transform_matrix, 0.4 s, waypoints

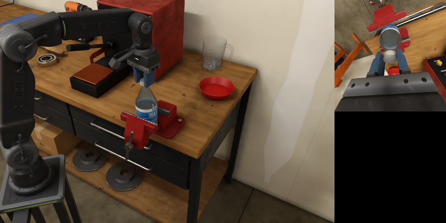R 398 114 258, 1 0 -100, -57 82 0, 32. Camera 277 -686 767, 19 76 -62, 97 -24 0
matrix: -0.819 -0.574 0.006 0.398 -0.574 0.819 -0.001 0.114 -0.004 -0.004 -1.000 0.258; gripper: 0.032

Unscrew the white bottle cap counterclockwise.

matrix: -0.746 -0.666 0.006 0.398 -0.666 0.746 0.000 0.114 -0.004 -0.003 -1.000 0.258; gripper: 0.017
